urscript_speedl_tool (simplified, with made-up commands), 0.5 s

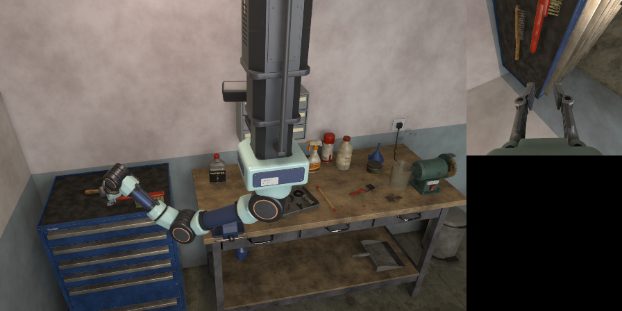R -530 929 1195, -42 77 47, 43 63 -65, 34. Base. Camera 1146, -1 53 85, 100 2 0

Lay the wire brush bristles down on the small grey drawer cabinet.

speedl(in_tool([0.000, 0.000, 0.001, 0.00, 0.00, 0.00]), a=5)
rq_move(164)
set_base([0.040, 0.000, 0.000])
